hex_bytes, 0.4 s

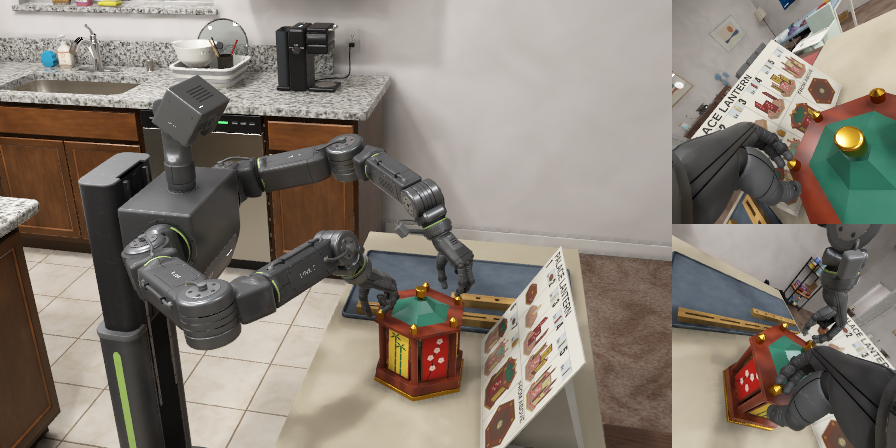R 70 798 1264, 2 100 1, 89 -2 45, 22, tips 12 21 104, 20 58 105, 5 53 102, -8 34 55, -18 33 50. L 233 787 1330, 0 100 0, -73 0 68, 24, tips 12 -21 105, 20 -58 106, 5 -57 105, -9 -34 55, -18 -33 50. Base. Camera 979, -1 43 90, 100 2 0

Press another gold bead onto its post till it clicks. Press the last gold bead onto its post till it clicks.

8017FE78A8067FD7FFAB780080080080080080080B8448158008008008008008008038048EC800800800B49800800800800800800800800800800800800800800800800800800
